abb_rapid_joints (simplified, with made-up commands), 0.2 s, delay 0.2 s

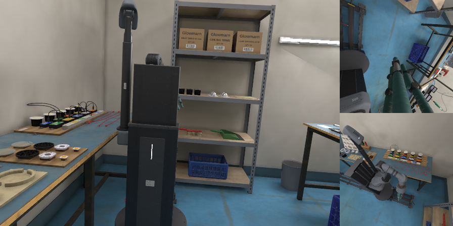R joints -26 35 -4 117 -55 78 -77, 442 -116 894, 0 -50 -87, 86 -44 25, 24. Torso joints 543. Base. Camera -1319 -147 1124, 99 6 -16, 7 -100 6
MoveAbsJ [-26.0,34.6,-4.0,117.1,-54.7,77.7,-76.8], v10, fine, tool0;
g_MoveTo 24.0;
Set_torso [542.6];
Set_base [0.0,0.0,0.0];

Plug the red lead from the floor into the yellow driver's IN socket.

MoveAbsJ [-25.9,34.6,-4.2,116.1,-54.8,79.0,-78.0], v150, fine, tool0;
Set_torso [500.1];
